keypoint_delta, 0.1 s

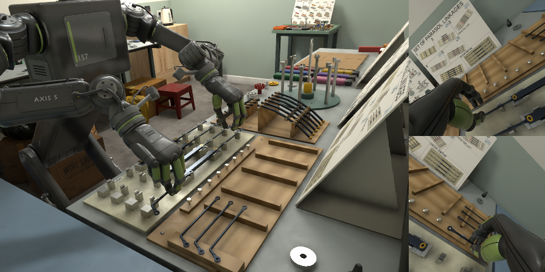R -89 360 529, 8 100 -5, 83 -10 -55, 0, tips 15 39 124, 24 53 125, 6 54 126, -10 41 57, -22 42 51. L 52 353 814, 7 100 -4, -85 8 51, 14, tips 15 -32 124, 24 -62 126, 6 -61 125, -10 -40 66, -21 -39 59. Base. Camera 420, -2 43 90, 100 6 0

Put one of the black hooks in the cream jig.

R457501532494501503501500498t502513495i498494498m500494497r499501499l500500500 L500500500t500500500i501500500m500499500r500500500l500500500 B500500500
